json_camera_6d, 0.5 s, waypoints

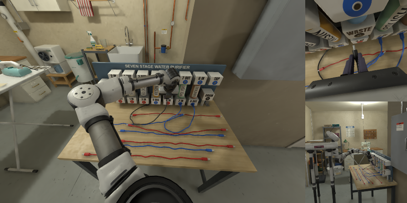R 97 -28 695, 3 42 91, 100 2 -4, 13. Base. Camera 589, 0 -76 -65
{"arm": {"position": [0.097, -0.028, 0.695], "rotation": [0.038, -0.908, 0.417, 0.999, 0.023, -0.040], "gripper": 0.013}, "base": [0.000, 0.000, 0.000]}

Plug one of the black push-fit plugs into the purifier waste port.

{"arm": {"position": [0.116, -0.036, 0.707], "rotation": [0.048, -0.910, 0.411, 0.998, 0.033, -0.045], "gripper": 0.000}, "base": [0.000, 0.000, 0.000]}
